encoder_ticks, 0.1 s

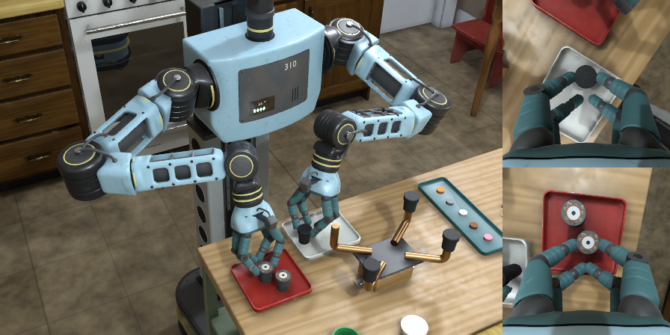R joints 67 71 -68 135 -114 87 -28, 427 -239 33, 36 -2 -93, -1 -100 2, 24, tips 20 -17 130, 19 22 131, -19 4 126, -19 -5 126. L joints 72 15 -75 110 67 -84 113, 393 -93 35, 15 -35 -92, -92 -40 0, 25, tips 19 20 130, 19 -21 131, -19 -12 128, -19 11 128. Torso joints 658. Base. Camera 1159 -713 957, -67 42 -62, 53 85 -1
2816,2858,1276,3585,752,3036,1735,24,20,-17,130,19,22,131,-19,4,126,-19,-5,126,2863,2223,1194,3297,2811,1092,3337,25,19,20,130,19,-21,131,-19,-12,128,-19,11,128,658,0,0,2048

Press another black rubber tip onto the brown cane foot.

2816,2858,1276,3585,752,3036,1735,9,19,15,112,18,-27,96,-19,-27,101,-19,26,101,2864,2222,1195,3296,2812,1092,3337,8,19,5,125,19,2,122,-19,0,123,-19,0,123,658,0,0,2048
